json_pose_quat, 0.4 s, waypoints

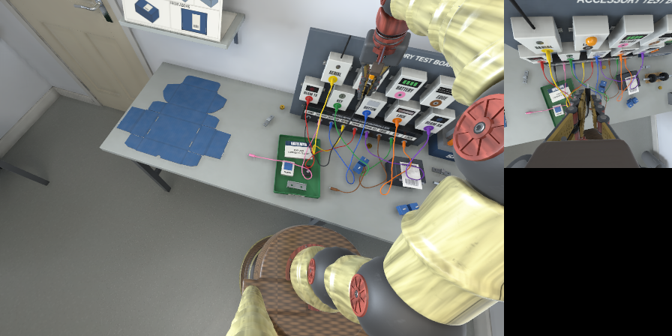R 554 -130 415, 11 -21 -97, -34 -93 16, 10. Base. Camera 35 194 907, 43 2 -90, 5 -100 0
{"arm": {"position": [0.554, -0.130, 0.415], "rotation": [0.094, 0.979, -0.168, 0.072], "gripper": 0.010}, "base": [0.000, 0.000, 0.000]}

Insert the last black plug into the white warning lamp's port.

{"arm": {"position": [0.612, -0.173, 0.352], "rotation": [0.099, 0.985, -0.114, 0.079], "gripper": 0.000}}
